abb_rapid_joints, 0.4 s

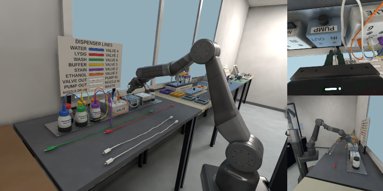R joints 27 39 66 0 30 -1, 674 -390 125, 63 -32 -71, 45 89 -1, 14. Torso joints 331. Base. Camera 370 615 410, 19 -94 -28, -97 -22 9
MoveAbsJ [27.3,38.9,66.4,0.2,29.7,-0.7], vmax, fine, tool0;
g_MoveTo 13.5;
Set_torso [331.2];
Set_base [0.0,0.0,0.0];

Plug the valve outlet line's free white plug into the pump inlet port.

MoveAbsJ [27.3,40.2,65.7,0.6,29.1,-1.1], vmax, fine, tool0;
g_MoveTo 0.0;
Set_base [0.0,-0.1,0.0];
